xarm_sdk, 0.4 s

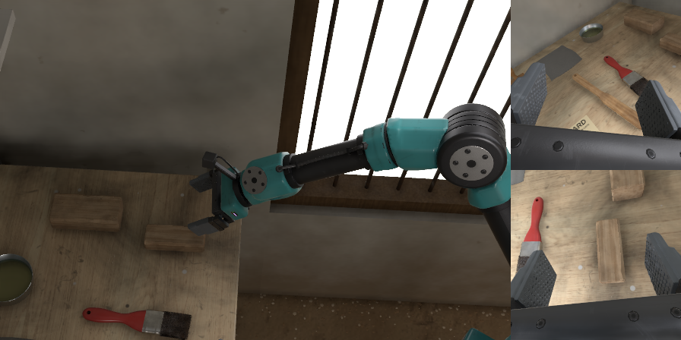R 741 -52 1046, 68 47 -56, 54 -84 -4, 94. L 533 235 1116, 98 -8 -19, -15 -90 -41, 94. Camera 283 572 2360, 26 -49 -83, -85 -53 5
right.set_servo_cartesian([741.4, -52.4, 1046.5, -175.5, -55.5, 29.3])
right.set_gripper_position(850)
left.set_servo_cartesian([533.0, 234.9, 1116.1, -115.1, -63.1, -71.9])
left.set_gripper_position(850)

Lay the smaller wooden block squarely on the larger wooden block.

right.set_servo_cartesian([750.1, -39.5, 1028.8, -179.1, -55.2, 32.8])
left.set_servo_cartesian([533.1, 234.9, 1116.2, -115.0, -63.1, -72.0])
